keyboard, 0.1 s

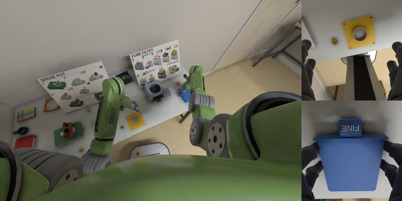R 302 832 500, 0 100 0, 91 0 41, 95, tips 18 -57 147, 18 55 147, -18 55 147, -18 -57 147. L -155 647 258, 0 100 0, 99 0 17, 126, tips 18 74 147, 18 -74 147, -18 -74 147, -18 74 147. Base. Camera 854, 0 89 45, 100 0 0

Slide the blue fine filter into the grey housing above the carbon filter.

R> r11 x15
